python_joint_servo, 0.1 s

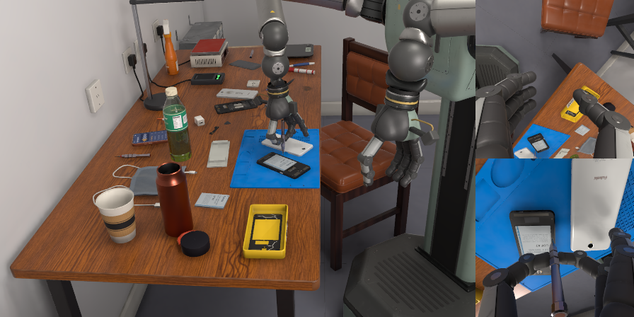R joints 107 47 -117 123 -68 4 -40, 428 -203 58, -3 7 -100, -91 -41 0, 5, tips 0 -13 129, 23 81 144, 0 10 131, -23 81 144. L joints 139 55 -126 125 -75 15 -26, 472 291 216, 18 0 -98, 98 -2 18, 52, tips 0 36 145, 23 -34 146, 0 -34 146, -23 -34 146. Torso joints 630. Base. Camera 1056 971 770, -33 -80 -49, -90 42 -8
right.servo_j([1.866, 0.819, -2.043, 2.149, -1.189, 0.078, -0.701])
right.gripper.move(0.005)
right.move_thumb(0.000, -0.013, 0.129)
right.move_index(0.023, 0.081, 0.144)
right.move_middle(0.000, 0.010, 0.131)
right.move_ring(-0.023, 0.081, 0.144)
left.servo_j([2.427, 0.964, -2.202, 2.186, -1.317, 0.260, -0.449])
left.gripper.move(0.052)
left.move_thumb(0.000, 0.036, 0.145)
left.move_index(0.023, -0.034, 0.146)
left.move_middle(0.000, -0.034, 0.146)
left.move_ring(-0.023, -0.034, 0.146)
torso.move(0.630)
base.move(0.000, 0.000, 0.000)

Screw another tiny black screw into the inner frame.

right.servo_j([1.848, 0.836, -2.020, 2.174, -1.194, 0.038, -0.220])
right.gripper.move(0.000)
right.move_thumb(0.000, 0.009, 0.112)
right.move_index(0.023, 0.082, 0.144)
right.move_middle(0.000, -0.024, 0.098)
right.move_ring(-0.023, 0.082, 0.144)
left.servo_j([2.428, 0.963, -2.202, 2.185, -1.318, 0.263, -0.450])
left.move_middle(0.000, -0.034, 0.147)
left.move_ring(-0.023, -0.034, 0.147)
torso.move(0.629)
